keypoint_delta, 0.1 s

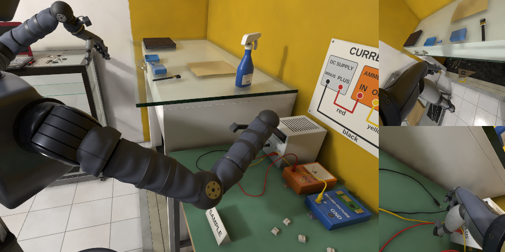R 252 538 708, 9 100 1, -4 0 100, 33, tips 16 13 112, 16 78 110, 6 44 74, -10 40 66, -22 39 59. L -405 260 992, 0 100 0, -47 0 -88, 96, tips 15 12 123, 21 -106 124, 4 -106 125, -13 -107 122, -28 -104 102. Camera 599, 1 52 86, 100 -2 0

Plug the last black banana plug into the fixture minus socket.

R488502507522496514526496484t501512494i501490498m500499500r500500500l501499499 L500500500
